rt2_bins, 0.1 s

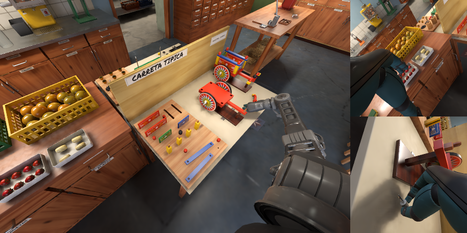R 231 -814 875, 44 -34 -83, 60 80 -1, 2, tips 15 34 124, 16 59 125, 7 44 66, -10 42 58. L 420 401 1341, 0 0 -100, -88 47 0, 96, tips 15 12 123, 21 -106 124, 4 -106 125, -13 -107 122. Base. Head -48 55. Camera 209 -54 1603, 39 -43 -81, -74 -67 0

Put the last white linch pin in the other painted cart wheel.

0 128 128 142 128 128 121 255 128 128 128 128 128 128 128 128 128 128 128 128 128 128 128 128 128 128 0 128 128 128 128 128 128 128 128 128 128 128 128 128 128 128 128 128
